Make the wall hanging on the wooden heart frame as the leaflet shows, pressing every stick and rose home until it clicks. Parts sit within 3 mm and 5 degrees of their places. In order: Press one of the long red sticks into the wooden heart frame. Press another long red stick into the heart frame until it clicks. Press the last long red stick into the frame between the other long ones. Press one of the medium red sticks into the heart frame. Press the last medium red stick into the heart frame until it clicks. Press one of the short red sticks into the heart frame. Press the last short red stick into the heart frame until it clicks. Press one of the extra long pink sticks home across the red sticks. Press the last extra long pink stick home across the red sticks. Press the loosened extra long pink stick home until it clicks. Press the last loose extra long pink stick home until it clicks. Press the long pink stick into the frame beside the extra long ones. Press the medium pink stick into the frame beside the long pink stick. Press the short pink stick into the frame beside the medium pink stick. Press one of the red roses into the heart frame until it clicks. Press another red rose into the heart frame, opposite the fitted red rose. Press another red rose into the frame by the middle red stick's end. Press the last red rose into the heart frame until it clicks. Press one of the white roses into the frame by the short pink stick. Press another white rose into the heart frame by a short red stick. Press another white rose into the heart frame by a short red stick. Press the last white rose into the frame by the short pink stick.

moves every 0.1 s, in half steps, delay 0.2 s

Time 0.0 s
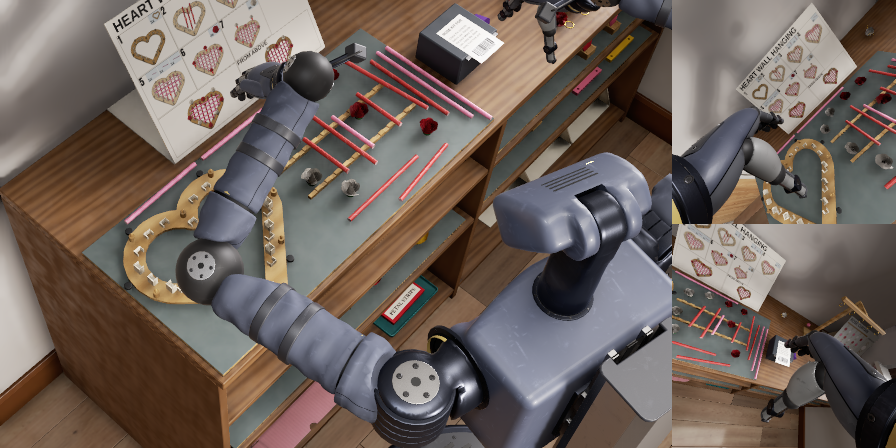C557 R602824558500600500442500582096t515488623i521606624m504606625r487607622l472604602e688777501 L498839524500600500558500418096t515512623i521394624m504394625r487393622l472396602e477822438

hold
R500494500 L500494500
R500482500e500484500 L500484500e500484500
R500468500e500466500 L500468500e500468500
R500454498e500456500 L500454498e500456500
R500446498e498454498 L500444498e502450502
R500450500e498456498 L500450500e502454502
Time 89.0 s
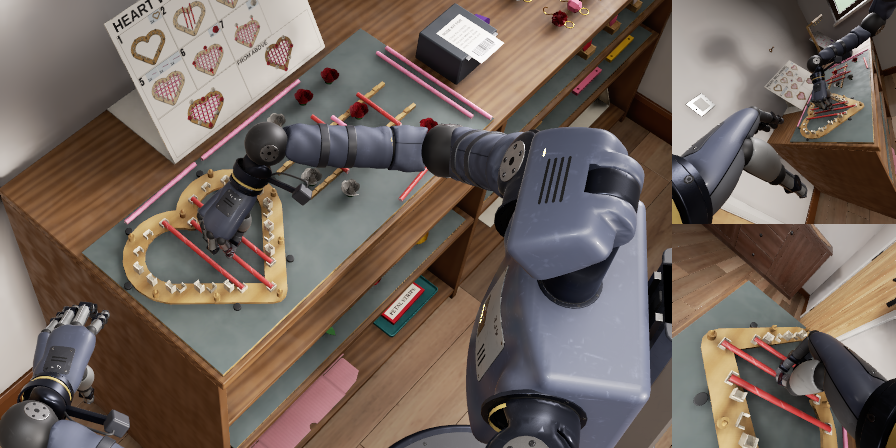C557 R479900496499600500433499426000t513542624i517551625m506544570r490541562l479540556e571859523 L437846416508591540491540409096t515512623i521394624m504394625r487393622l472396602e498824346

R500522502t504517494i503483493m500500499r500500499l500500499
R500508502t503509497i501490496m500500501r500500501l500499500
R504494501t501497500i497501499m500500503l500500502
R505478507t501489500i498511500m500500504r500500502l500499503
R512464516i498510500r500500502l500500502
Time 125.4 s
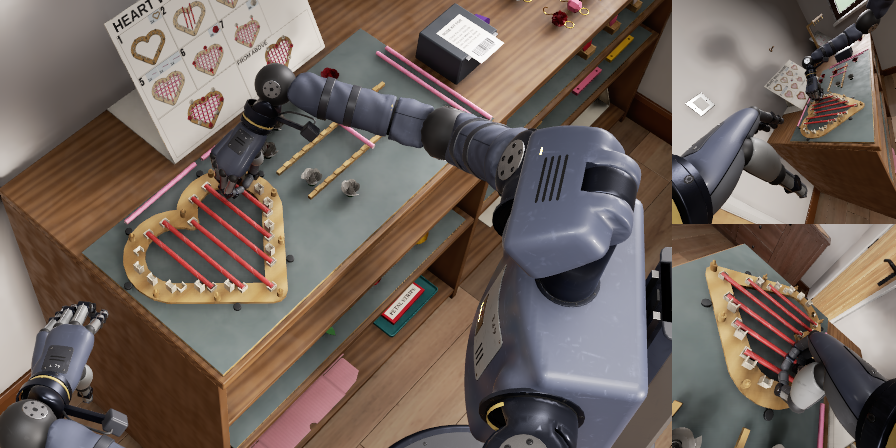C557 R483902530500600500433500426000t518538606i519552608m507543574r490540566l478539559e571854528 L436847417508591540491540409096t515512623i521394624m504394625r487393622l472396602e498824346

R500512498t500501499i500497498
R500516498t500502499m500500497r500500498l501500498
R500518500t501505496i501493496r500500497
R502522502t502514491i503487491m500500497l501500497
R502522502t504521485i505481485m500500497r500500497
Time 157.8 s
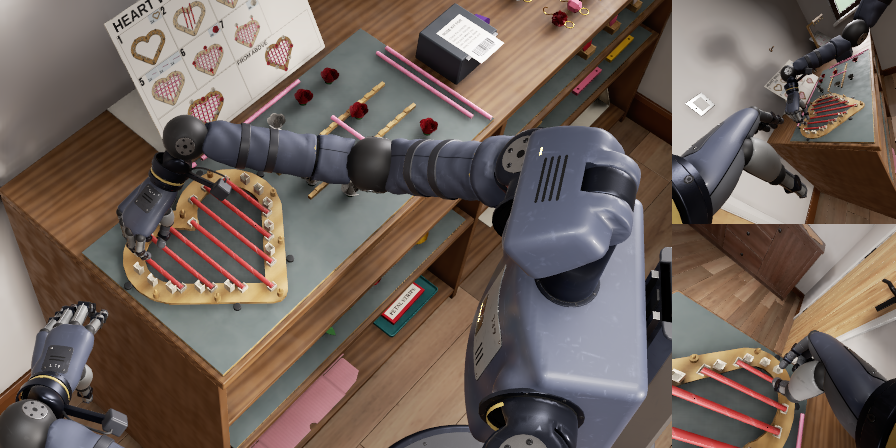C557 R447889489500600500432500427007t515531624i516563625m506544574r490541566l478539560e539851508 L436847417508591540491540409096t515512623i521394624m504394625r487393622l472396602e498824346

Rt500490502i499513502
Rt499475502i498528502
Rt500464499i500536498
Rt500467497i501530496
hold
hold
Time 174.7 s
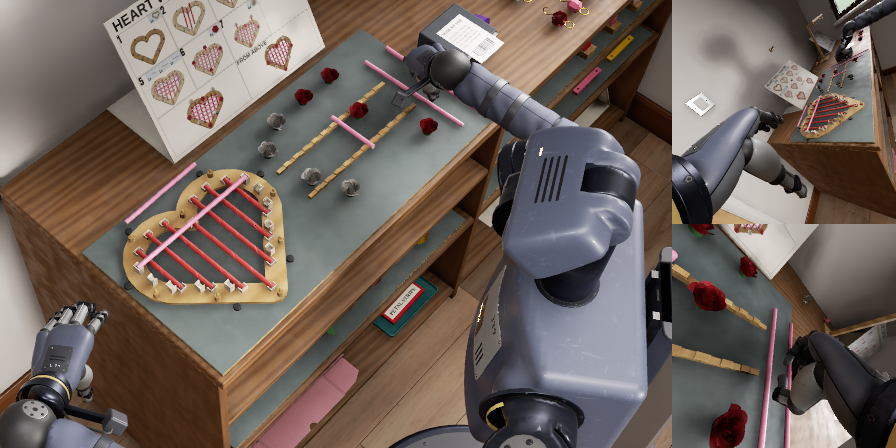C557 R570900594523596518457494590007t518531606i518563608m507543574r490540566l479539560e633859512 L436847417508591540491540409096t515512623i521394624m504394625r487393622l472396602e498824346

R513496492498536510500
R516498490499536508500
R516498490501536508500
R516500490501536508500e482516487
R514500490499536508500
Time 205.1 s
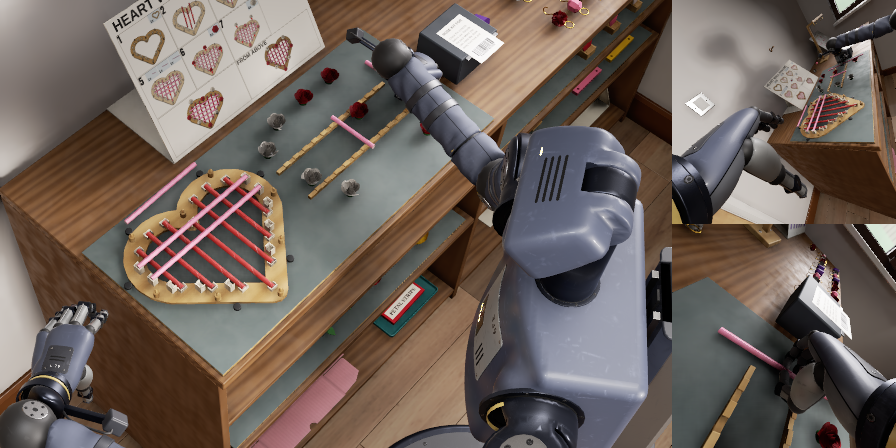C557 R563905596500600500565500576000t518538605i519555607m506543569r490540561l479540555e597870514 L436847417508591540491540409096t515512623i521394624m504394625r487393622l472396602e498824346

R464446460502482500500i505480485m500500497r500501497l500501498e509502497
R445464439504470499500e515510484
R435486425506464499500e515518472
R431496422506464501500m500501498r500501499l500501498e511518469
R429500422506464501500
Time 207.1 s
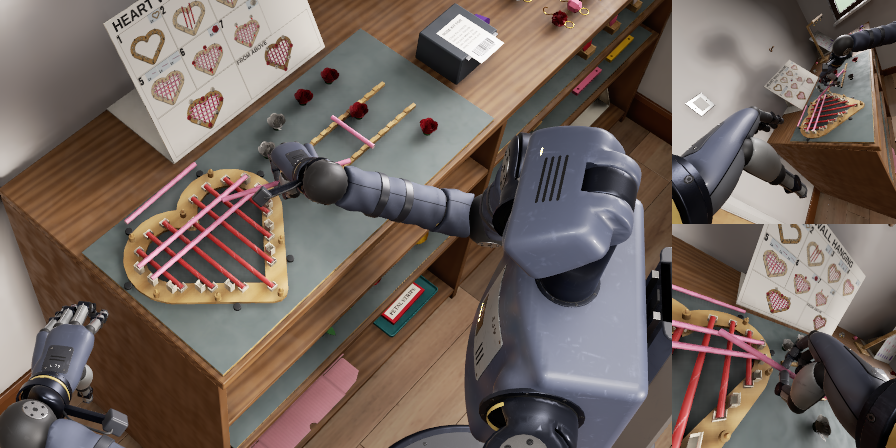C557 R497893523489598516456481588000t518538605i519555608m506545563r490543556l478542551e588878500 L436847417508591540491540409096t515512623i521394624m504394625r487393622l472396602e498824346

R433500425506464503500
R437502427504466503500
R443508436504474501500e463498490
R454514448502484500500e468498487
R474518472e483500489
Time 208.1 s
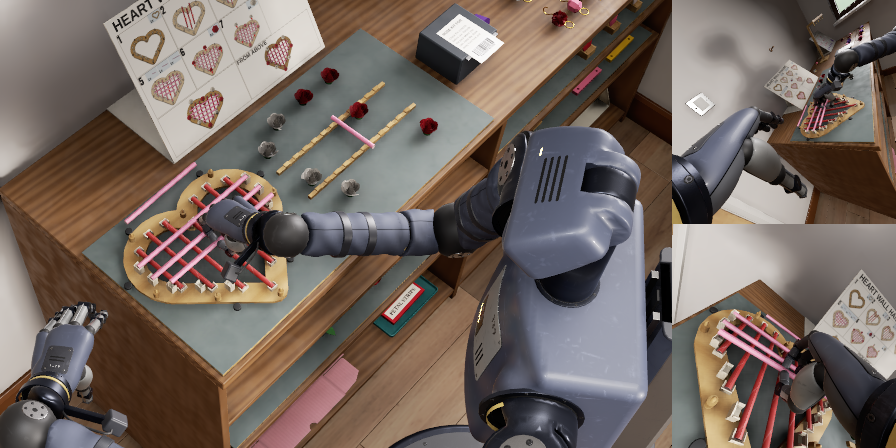C557 R474898498483597516428477565000t518538605i519555608m506545563r490543556l478542551e576878495 L436847417508591540491540409096t515512623i521394624m504394625r487393622l472396602e498824346

R497508504499498508500
R495516507498494514500
R499516506498496510500
R500512502t502519489i505479483
R500514500
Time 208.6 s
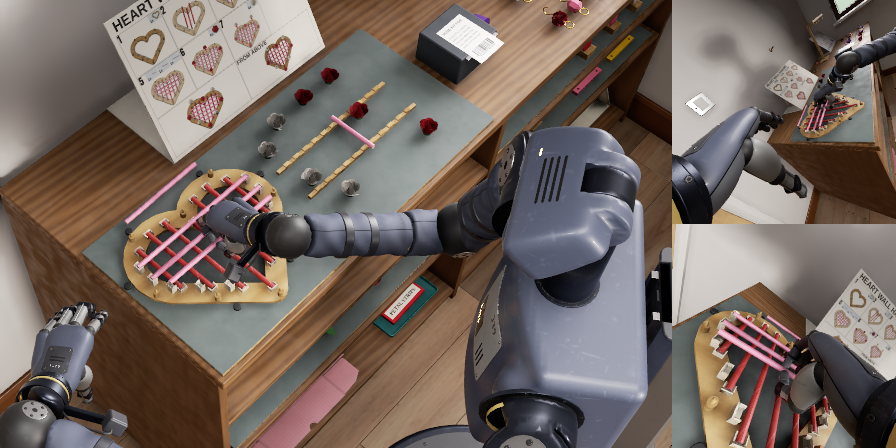C557 R473900499477596514427473563000t518538605i519555608m506545563r490543556l478542551e579878496 L436847417508591540491540409096t515512623i521394624m504394625r487393622l472396602e498824346

R500516500
R500514500
R502514500
R502520500
R500522500
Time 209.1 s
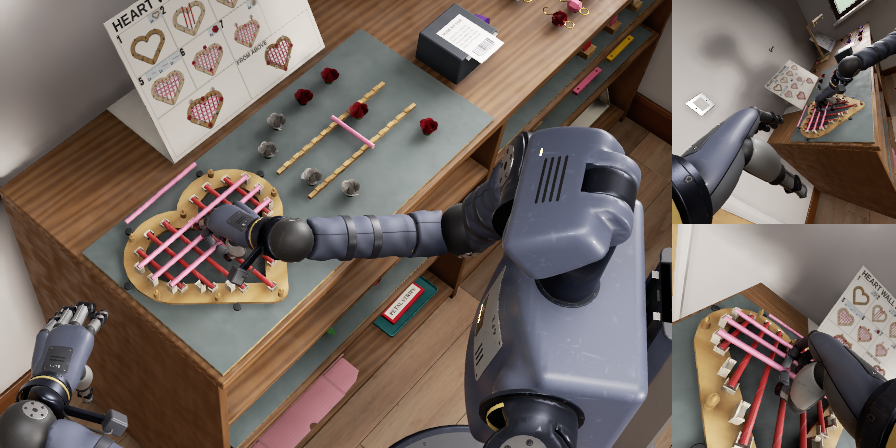C557 R473903499475596514428472563000t518538605i519555608m506545563r490543556l478542551e580878495 L436846417508591540491540409096t515512623i521394624m504394625r487393622l472396602e498824346

R500522500
R500526500t503518491i505479483
hold
Rt503519488i504480486
hold
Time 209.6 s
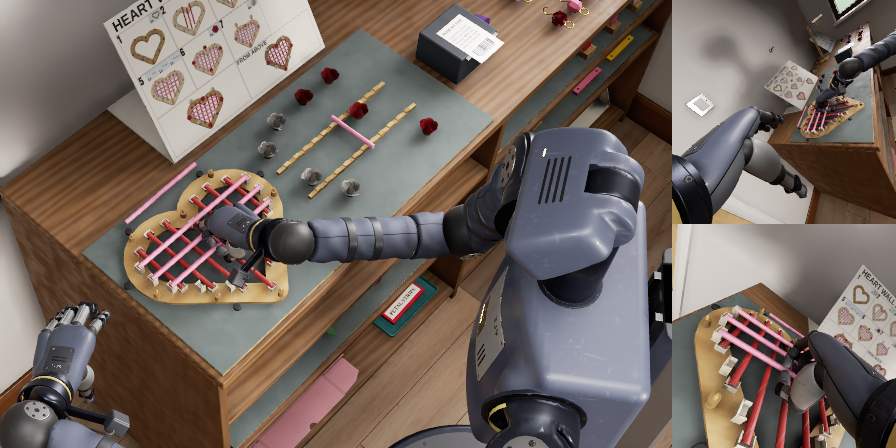C557 R472904499475596514428471563000t518538604i519555607m506545563r490543556l478542551e580879495 L437846416508591540491540409096t515512623i521394624m504394625r487393622l472396602e498824346

hold
R502516500t502515492i503484490
R502508500t501505498i501494498
R500504500t500499500i500499500
R500502500t500498500i500501500
R500500500t500497500i500503500
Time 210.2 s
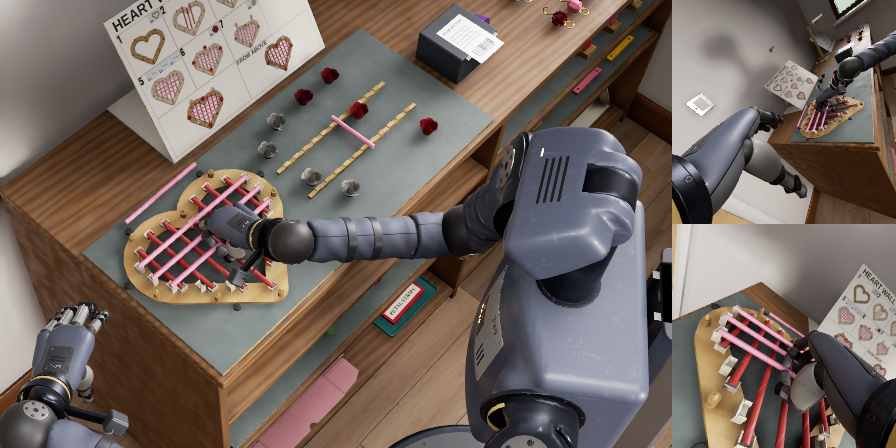C557 R473904499476596514428472564000t518538604i519556607m506545563r490543556l478542551e580879495 L436847417508591540491540409096t515512623i521394624m504394625r487393622l472396602e498824346

R500498500t500496501i500503499
R498484502t500496502
R493472509
R471468528497500493500t500499500i499503501m500499503r500499502l500499501
R452476549492500487500t500499500m500499507r500500504l501498505
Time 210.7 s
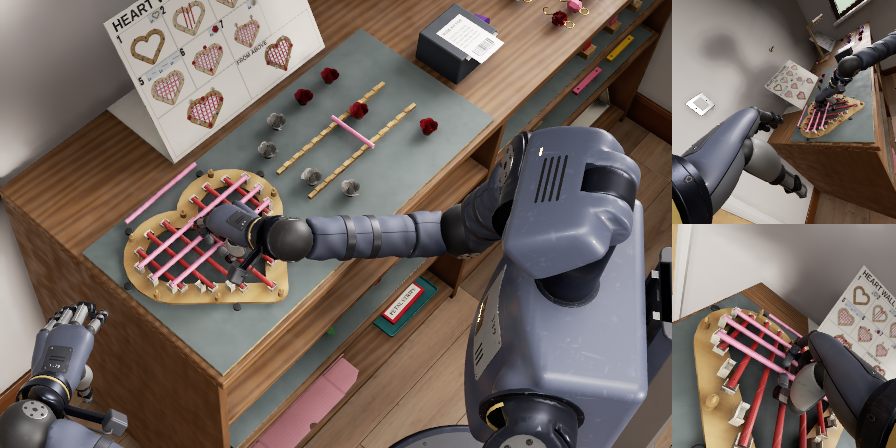C557 R472901500476596514428472563005t518533605i519560606m506545563r490543556l478542551e579878495 L436847417508591540491540409096t515512623i521394624m504394625r487393622l472396602e498824346

R437486565491500482500m500499509r500499504l500499504e422464532
R432496568489498482500t500499501r501497504l501498504
R430496570489498482500m500500505r500497504l500499504
R431496568489500482500t500499501i500501500m500500502r500499505l501499504
R433498566490500484500m500500502l500501503
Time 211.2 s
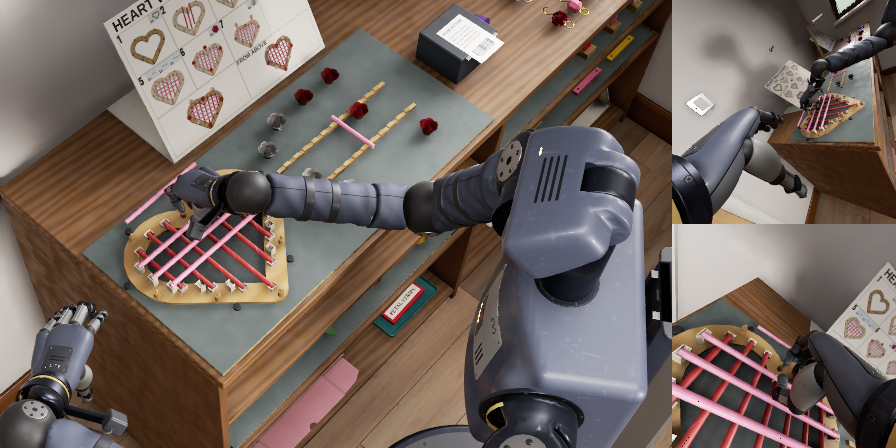C557 R457898515491599505424490565006t518532606i518562607m506543572r490540562l478539556e559869502 L436847417508591540491540409096t515512623i521394624m504394625r487393622l472396602e498824346

R442502560494500489500r500500502l501500502
R463510539497500493500r500500501
R483516516
R495512503
hold
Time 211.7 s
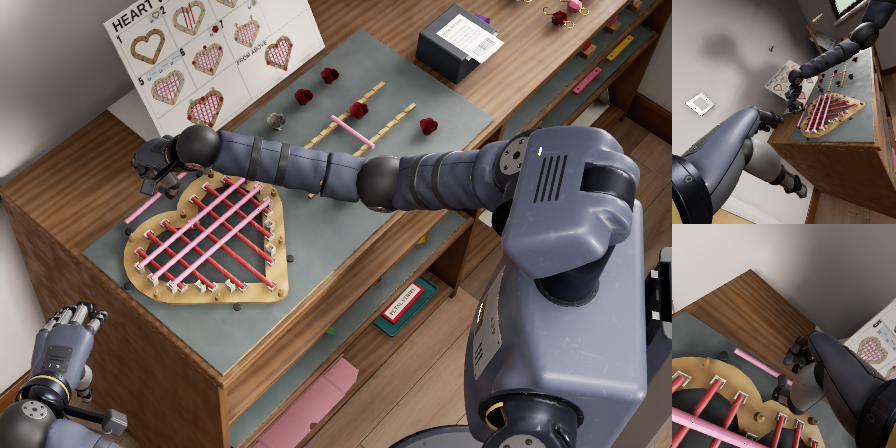C557 R445899528501600500424501565007t518531606i518563607m506543574r490540566l479539560e543858503 L436847417508591540492540409096t515512623i521394624m504394625r487393622l472396602e498824346

R500502500
hold
hold
hold
R500510498
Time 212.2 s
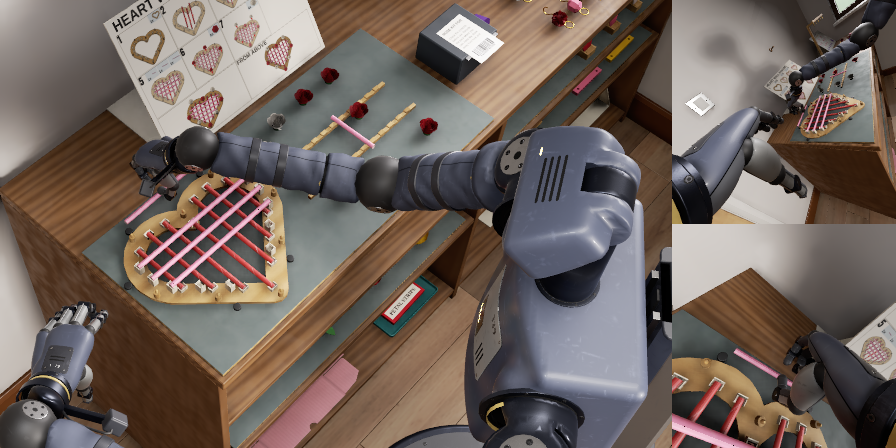C557 R444900528500600500424500565007t518531606i518563607m506543574r490540566l479539560e543858503 L436847417508591540491540409096t515512623i521394624m504394625r487393622l472396602e498824346

R498520498
R498526498
R498526498
R500524500
R500518500
R500510500
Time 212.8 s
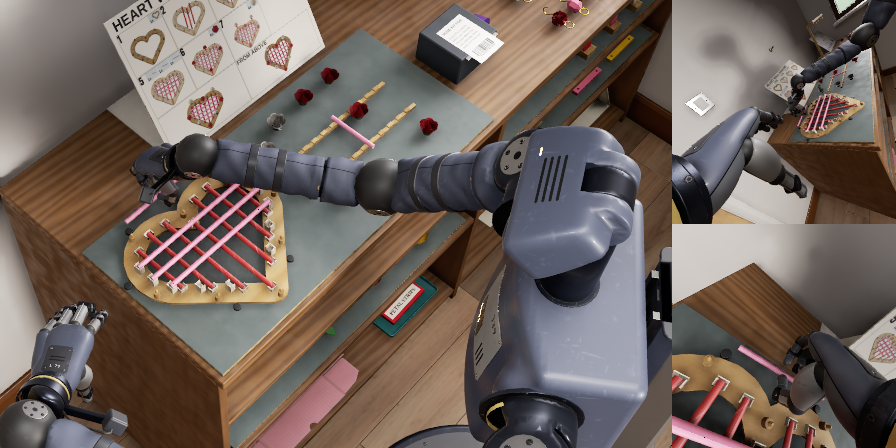C557 R444905527501600500424500565007t518531606i518563607m506543574r490540566l479539560e543858502 L436847417508591540491540409096t515512623i521394624m504394625r487393622l472396602e498824346

hold
hold
Rt500505500i500496500
hold
Ri500495500
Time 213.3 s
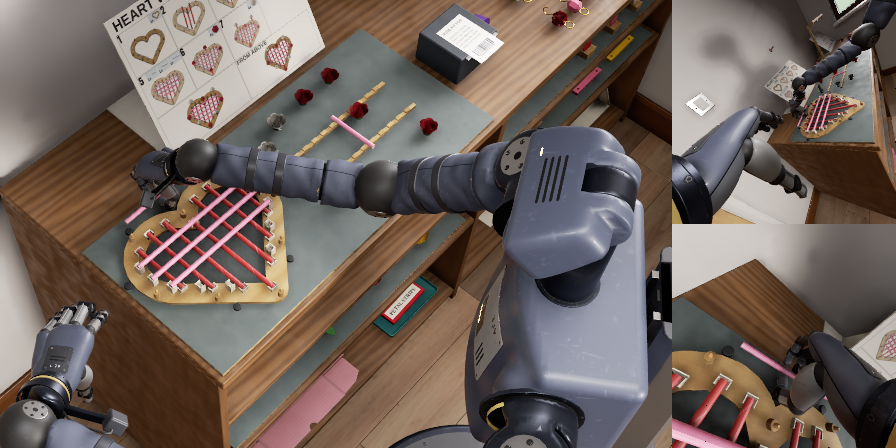C557 R444907527500600500424500565006t518532606i518563607m506543574r490540566l479539560e543858501 L436847417508591540491540409096t515512623i521394624m504394625r487393622l472396602e498824346

Ri500501500
Ri500501500
Rt500498500i500499500
Rt500500499i501495498m500500499r500500499l500501499
Ri501494498m500500498r500500498l500501498
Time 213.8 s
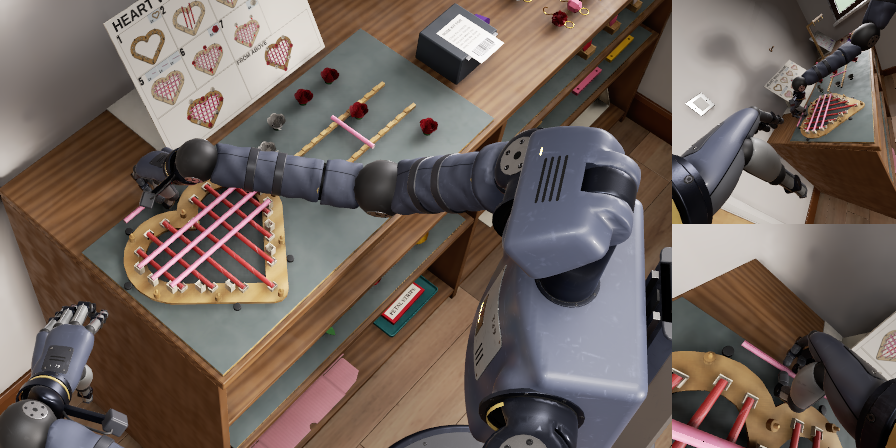C557 R444907527500600500424500565001t518536606i518562608m506543574r490540566l479539560e543858501 L436847417508591540491540409096t515512623i521394624m504394625r487393622l472396602e498824346

R500492500t500503498i501493497m500500497r500500497
R502476498i501493497m500500497l500500498
R510458489502500502500t500503499i501492497r500501498l500500498
R524448477503500505500t501504499i501495498
R545456459505500507500t501506498i501495498m500500499r500501499
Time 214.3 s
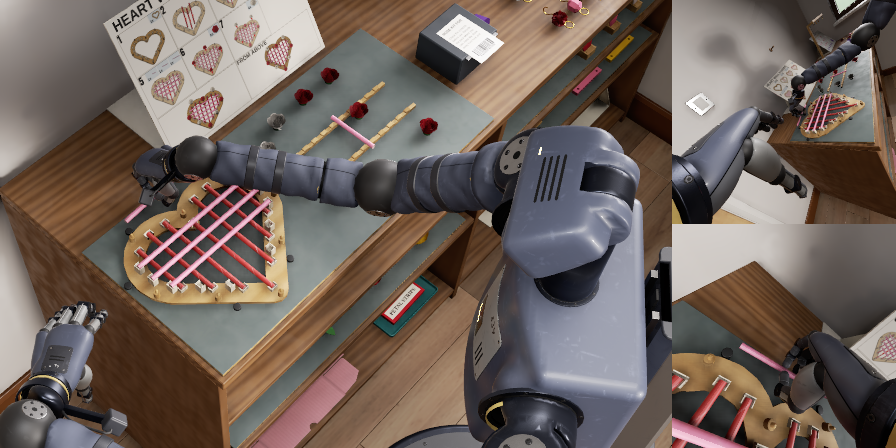C557 R444904527500600500424500565000t518537605i519557607m506543571r490540563l479539557e543858502 L436847417508591540491540409096t515512623i521394624m504394625r487393622l472396602e498824346

R564474439507502509500t501507497i501494497r500500499
R576490427509502509500t500508496i501493497m500500499l501500499
R581496422510502512500t500509495i501492496r500500499e583548489
R581500422512502512500t501510495i502491496m500500499
R579502423510502512500t501510495i502491495l500501499
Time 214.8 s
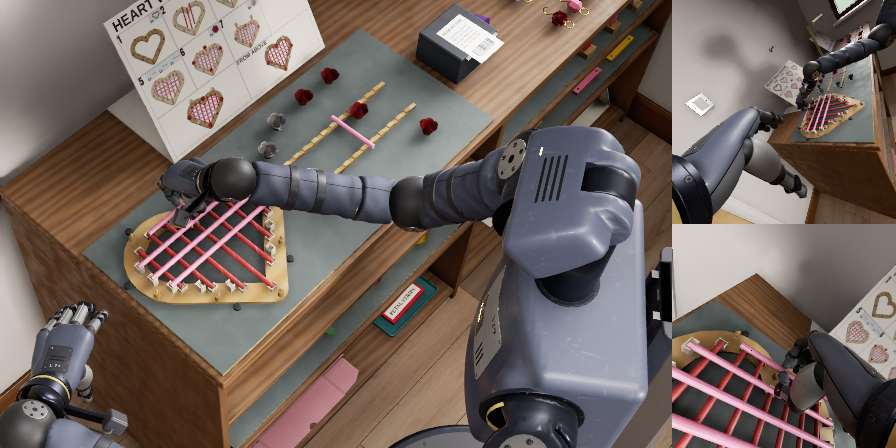C557 R461896511491599508425488565000t518537606i519556607m506543569r490541561l479540556e562871501 L436847417508591540491540409096t515512623i521394624m504394625r487393622l472396602e498824346

R574500427509500509500t501511494i502490494r500501499
R569496432507500507500
R553500450505500505500t501512493i502488493m500501499
R526512476
R505516493t502513492i503487492m500500499r500500499l500500499
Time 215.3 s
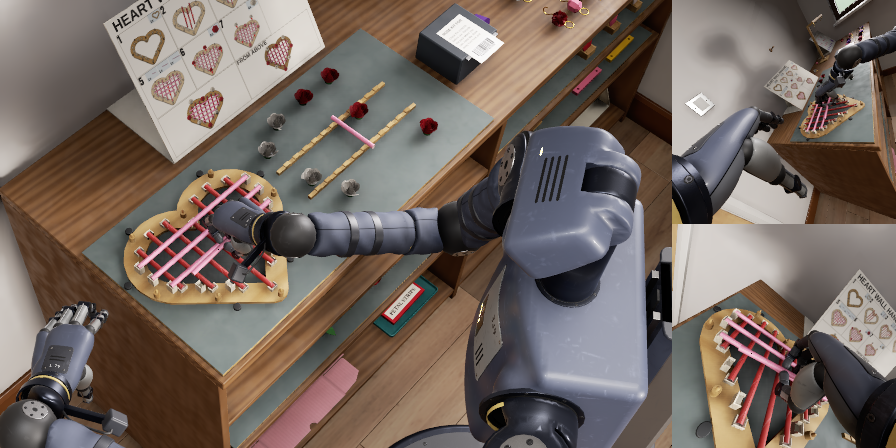C557 R479896494482597516427476564000t517538606i518557608m506544568r490542560l479541555e580878495 L436847417508591540491540409096t515512623i521394624m504394625r487393622l472396602e498824346

R498512500
Rt502515491i503486491m500500499
hold
hold
R500502500497500506500t502516490i503485490m500500499r499500499l500500499
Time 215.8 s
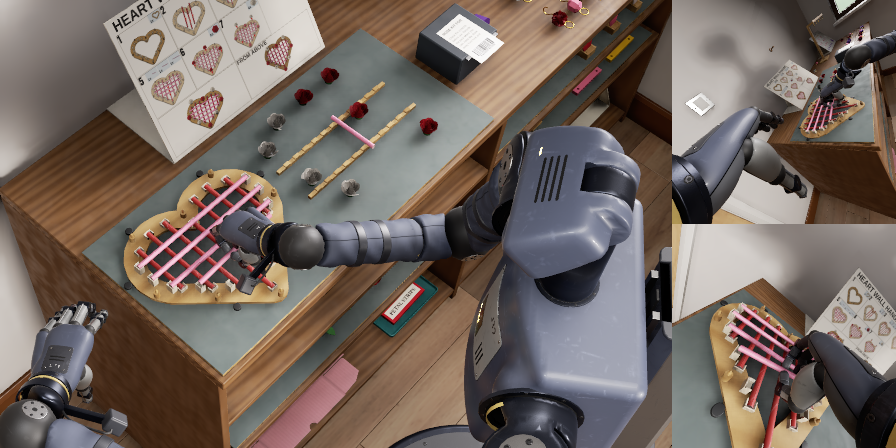C557 R480898493482597516427476564000t518538606i519557608m507544567r490542559l478540554e581879494 L436847417508591540491540409096t515512623i521394624m504394625r487393622l472396602e498824346

R500504502494502511500t502517489i503484489
R500506502494502513500
R500506502494500513500t502518488i503483489m500500499r500501499
R502508502i503482488l501501499
R502512500t503519487r500501499e507498507
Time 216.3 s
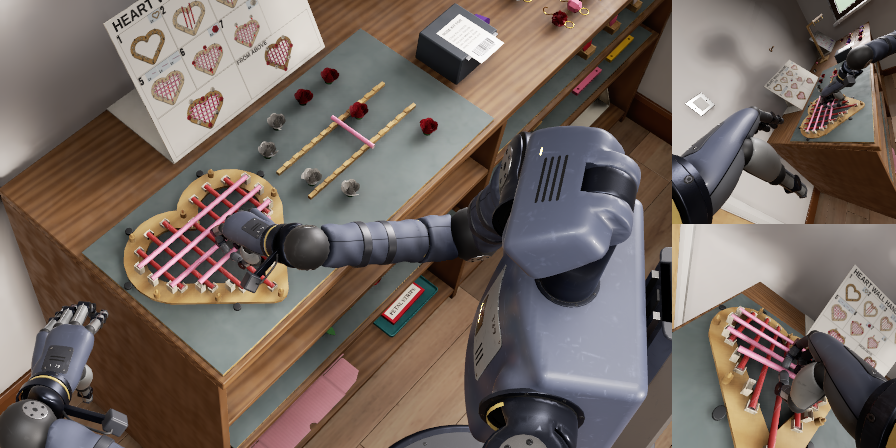C557 R479899493474596512430473566000t518538606i519557608m507544566r490542558l478541553e585879494 L436847417508591540491540409096t515512623i521394624m504394625r487393622l472396602e498824346

R500514500i504481487m500501499
R498516500t503520486i504481486r500500499
R500516500
R502516500t503521485i505480485m500500499
R502518500
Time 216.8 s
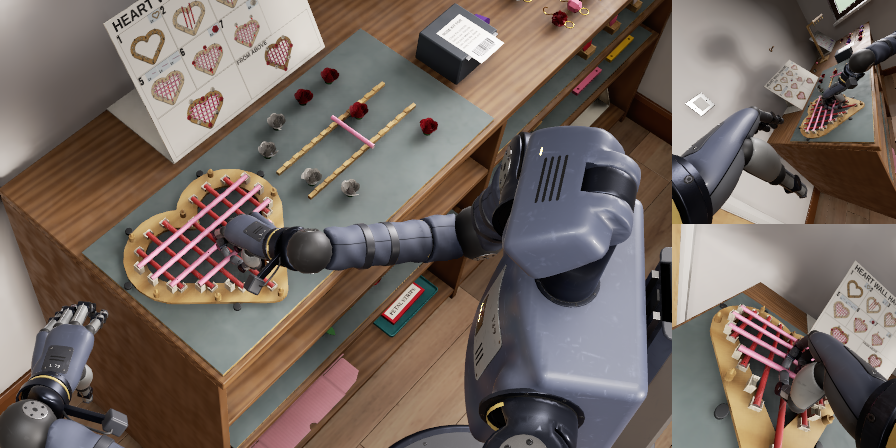C557 R479902493473596511430472566000t518538606i519556608m507545564r490542557l479541552e586879495 L436847417508591540491540409096t515512623i521394624m504394625r487393622l472396602e498824346

R502520500t503522485i505479484r500501499l500500499
R502522500
R500524500
hold
hold
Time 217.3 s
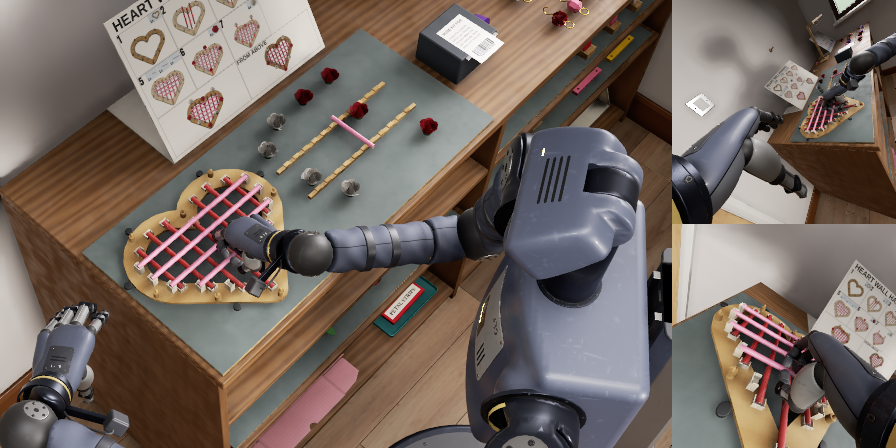C557 R479904493472595512430471566000t518539604i519556607m507545564r490543556l478541551e587879494 L437846417508591540491540409096t515512623i521394624m504394625r487393622l472396602e498824346

hold
R502516500t501511494i502488494
R502508500t500501500i500499500
R500504500t500498500i500501500
R500500500t499497501i498502500
R500500500t499496500i499503500
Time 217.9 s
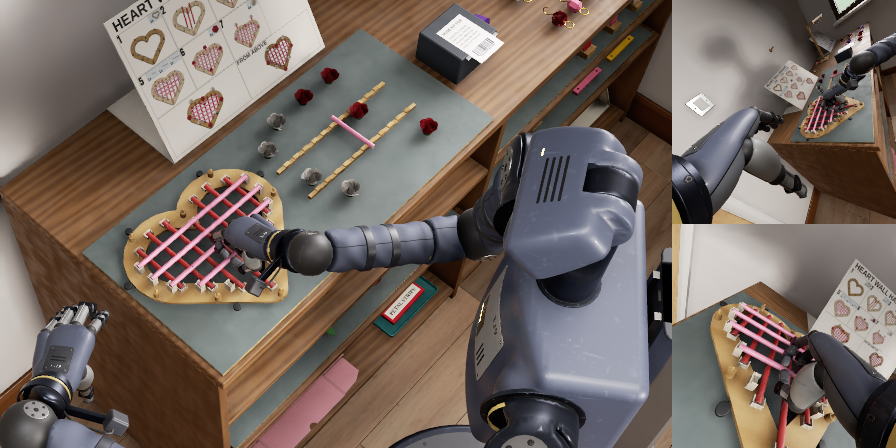C557 R479904493473596511430472566000t518538605i520557607m507545564r490543556l478541551e586880494 L436847417508591540491540409096t515512623i521394624m504394625r487393622l472396602e498824346

R500496500t500494502i499505500m500499503r500499502l500499501
R500480500i499505500m500499506r500500504l501497503
R500460500t500496501i499503500m500499507r500498506l500498505
R500436500m500500506r500499503l500499503
R500416500m500500505r500500502l500500502e470492511
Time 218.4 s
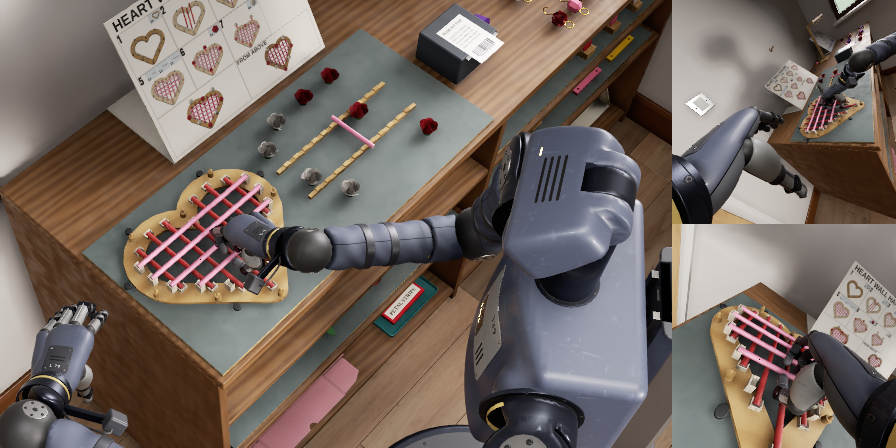C557 R479901493473596511430473566006t518532606i518563607m507544568r490542559l479539553e586879494 L436847417508591540491540409096t515512623i521394624m504394625r487393622l472396602e498824346

R500408500r500500502l501500502e462490512
R500414500e460490508
R500436500r500500502e467492503
R500458500r500500502l500500502e475494502
R500480500
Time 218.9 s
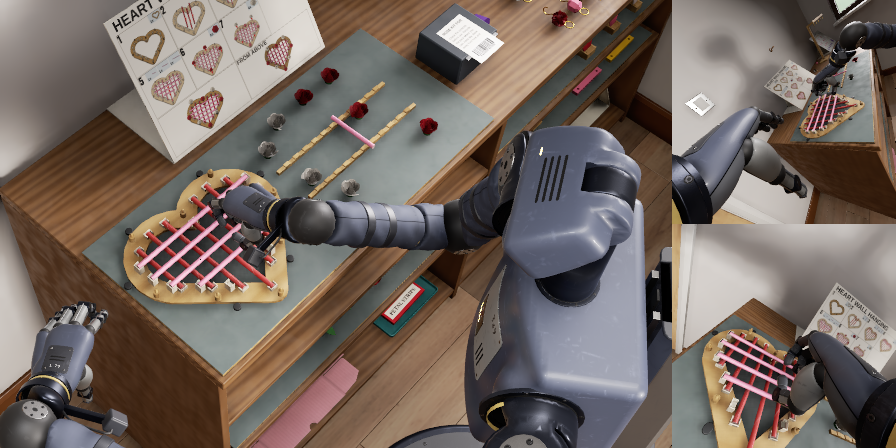C557 R479879493473596511430472566008t518531606i518563607m507544574r490541563l479539557e578878496 L436847417508591540491540409096t515512623i521394624m504394625r487393622l472396602e498824346

Rr500499501l500500502
Rr500499501
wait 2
R500502500
R501506504501496494500
R503512509504490488500
